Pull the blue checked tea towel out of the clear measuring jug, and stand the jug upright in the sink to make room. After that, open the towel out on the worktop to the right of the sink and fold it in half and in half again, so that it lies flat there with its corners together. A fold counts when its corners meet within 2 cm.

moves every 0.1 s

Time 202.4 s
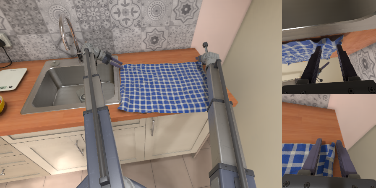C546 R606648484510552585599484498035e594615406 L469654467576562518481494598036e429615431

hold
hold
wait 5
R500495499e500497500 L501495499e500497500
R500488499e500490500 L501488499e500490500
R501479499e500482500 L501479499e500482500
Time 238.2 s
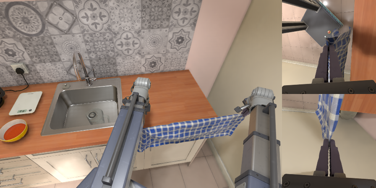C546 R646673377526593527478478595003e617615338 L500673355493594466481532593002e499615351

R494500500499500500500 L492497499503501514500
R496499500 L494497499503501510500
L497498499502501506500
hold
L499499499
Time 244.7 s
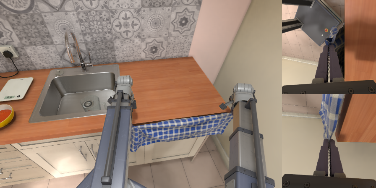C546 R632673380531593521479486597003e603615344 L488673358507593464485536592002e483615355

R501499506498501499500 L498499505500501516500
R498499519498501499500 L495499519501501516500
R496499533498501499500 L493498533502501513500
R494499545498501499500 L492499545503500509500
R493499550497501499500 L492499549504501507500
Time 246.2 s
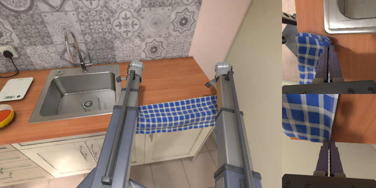C546 R627673415534593512482494598003e599615384 L481673393478593473478523595002e493615385

hold
hold
R500499499
hold
hold
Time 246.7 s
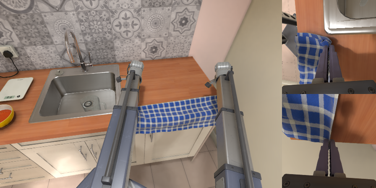C546 R627673415534593512482494598003e599615384 L481673393478593472478523595002e493615385

hold
hold
R500499511502499501500 L500499511500500500500
R499499524504498501500 L499499524499500499500
R499499538506498503500 L498499538498500498500
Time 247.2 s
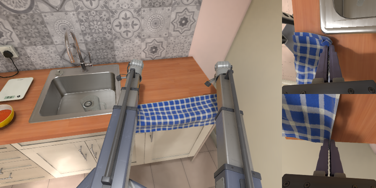C546 R627673420533593515481491598003e599615387 L481673398478593472478523595002e492615390

R497499545507498504500 L497499545498499498500
R497498548508497504500 L497498548498499497500
R495498547507497505500 L496499547499499497500
R496498538506498505500 L496499538499500497500
R497498528505499504500 L497498527
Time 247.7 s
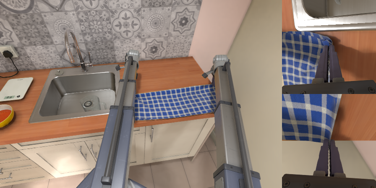C546 R625673441525593525478480596003e603615402 L480673419483593469478527594002e488615415

R498497514 L499498514500500499500
hold
R500498499
hold
hold
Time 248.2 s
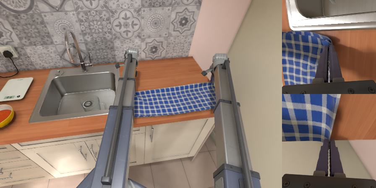C546 R624673446523593529478476595003e603615404 L479673424484593468479528594002e488615419

hold
L500499499
R500503499e500505500 L500503499e500505501
R500509499e500510500 L500509499e500510501
R500512499e500514500 L500512499e500514501
R501508499e500510500 L500508499e500510501
hold
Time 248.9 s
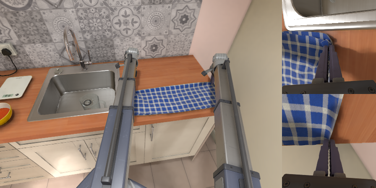C546 R624673446523593529478476595003e603615404 L479673424484593468479528594002e488615419

hold
R500498499500500500515 L500498499500500500515
hold
hold
hold
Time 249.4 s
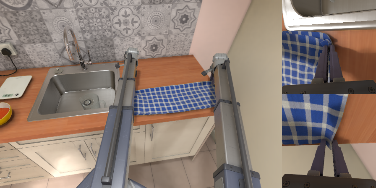C546 R624673446523593529478476595018e603615404 L479673424484593468479529594007e487615419

hold
hold
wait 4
R500498498
hold
hold
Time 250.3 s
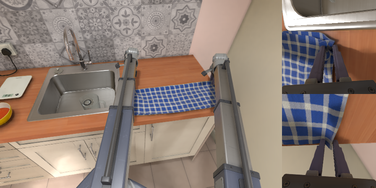C546 R624673446523593529478476595018e603615404 L479673424484593468479528594017e488615419

hold
R500498500501500500500 L500498500498499496500
R500498501502499500500 L500498502496498492500
R500497503502499500500 L499498504496497487500
R500497503503500501500 L499497504497497484500
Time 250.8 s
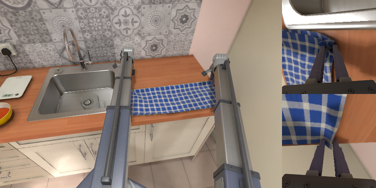C546 R624673447522592531477474594018e603615404 L479673425498593464480535591017e482615422

R499496504503500501500 L499496503499497482500
R499496504504499501500 L500496504502496481500
R499495506505499501500 L499496505505496482500
R499494507506499501500 L499494506507496482500
R498492509508499502500 L500493507508496483500
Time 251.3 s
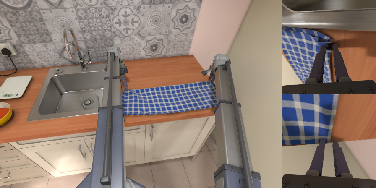C546 R623671451520590539477466591018e604615403 L478672428530591470486535593017e464615422

R498490509511498502500 L500491508508496484500
R497486504513495502500 L501489509506496485500
R497483496514491501500 L502486509502496487500
R497483484513487500500 L505485508498495489500
R498485475511484499537 L508486507495495491527
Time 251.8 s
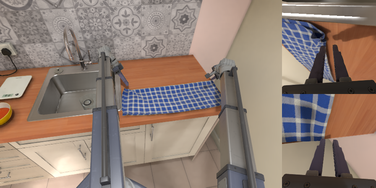C546 R622665449511580559466447578018e606615391 L480666433552582477487534593017e452615422

R496488466508482498500 L512487507493494494500
R496491461505482497500 L514488506491493496500
R494494457503481496500 L517490505491492497500
R494496456502481495500 L519492505492491499500
R494497455502481495500 L522494505493490500500
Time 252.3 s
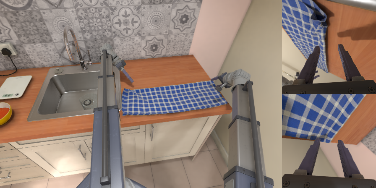C546 R619662431497575566442445560043e612615367 L486662437560576474478547586044e453615428

R494497454501482495500 L523496505493490501500
R494498454501482495500 L525497505493490502500
R494499454501481495500 L525497505494489502500
R494499454501481495500 L525497505495488502500
R494499454501481495500 L525498505495488501500
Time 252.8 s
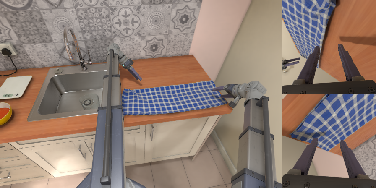C546 R616661406481574564420450533055e616615346 L500662440563575477460556573044e462615429

R493499453502481495500 L525498505495488501500
R494499453502482495500 L525499505495488501500
R493499453502482495500 L526498505495488502500
R493499455502482495500 L525498505496488501500
R495499463502485496500 L521498504497490501500
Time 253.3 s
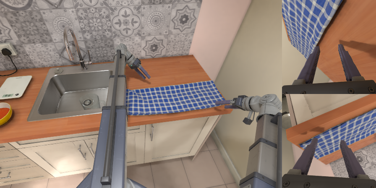C546 R612661383468574559410457504055e618615327 L513661443565574484445560558044e472615428

R497500472501489497500 L514499502497493501500
R499500485501494499500 L508499501
R499500494 L503499500500499500500
hold
R500499500500500500500
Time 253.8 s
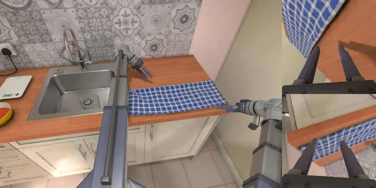C546 R612661378464574557409459497055e620615321 L515661444565574486442561554044e475615427

hold
L501498499502501500505
R498499499 L503498499506503499500
R497499499500499499500 L505499498511505498500
R496499499 L507499497515507498500
R496499499500498499500 L508499497518508499500
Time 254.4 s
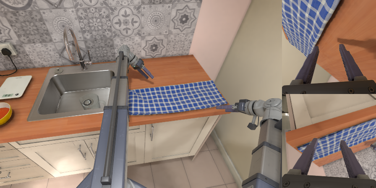C546 R611661378465574557409460496055e619615321 L517661443566574492447554565049e476615423

R495499499 L508499497519509499500
R496499499500498500500 L508499497518509500500
R496499499 L508499498518509501500
R496499499500499499500 L508499498518509502500
R495499499500499499500 L508499497518509502500
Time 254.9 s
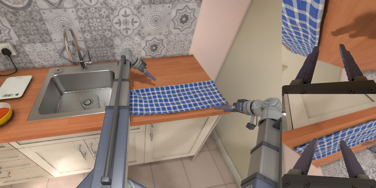C546 R608661378464575556408460494055e617615322 L521662443566575505460529587049e480615414

R495499499500498499500 L508499497518509503500
R496499499 L507500497518509503500
R496499499501498500500 L507500497518509504500
R495499499 L508499497518509505500
R495499499500498499500 L509499497517509505500
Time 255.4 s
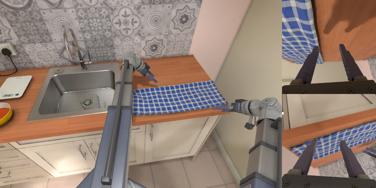C546 R606661378463575555408461491055e615615322 L525662441563576517472501596049e485615404

R496500499 L508499497517509506500
R496500499500499499500 L507500497517509507500
R495499499501499499500 L508500497516509508500
R495499499501498499500 L508500497516509508500
R496499500 L508499497516509509500
